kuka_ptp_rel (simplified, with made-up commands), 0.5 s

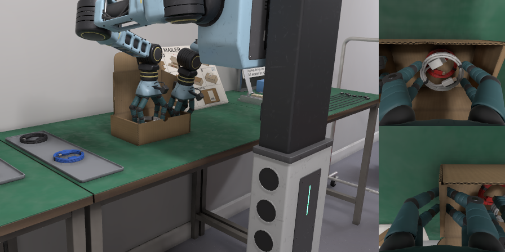R joints 91 31 -125 109 63 -56 1, 427 -112 47, 20 0 -98, 1 100 0, 3, tips 19 -8 130, 19 11 130, -19 10 131, -19 -9 130. L joints 80 17 -107 90 80 -70 -16, 435 24 64, -1 0 -100, 2 100 0, 70, tips 19 44 131, 19 -43 131, -19 -44 131, -19 45 131. Torso joints 760. Base. Camera -608 901 426, 67 -69 -27, -71 -70 3

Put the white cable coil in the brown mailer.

R: PTP_REL {A1 -0.01, A2 0.04, A3 -0.01, A4 -0.03, A5 0.01, A6 0.05, A7 -0.06}
R: GRIP(0.0)
L: PTP_REL {A1 -1.81, A2 -1.20, A3 -0.56, A4 -2.56, A5 -0.79, A6 0.95, A7 -0.64}
L: GRIP(72.2)
L: SET_thumb({thumb_x 0.2, thumb_y 14.7, thumb_z 0.2})
L: SET_index({index_x 0.0, index_y -22.8, index_z 1.3})
L: SET_middle({middle_x 0.0, middle_y -22.7, middle_z 1.2})
L: SET_ring({ring_x 0.0, ring_y 22.9, ring_z 1.0})
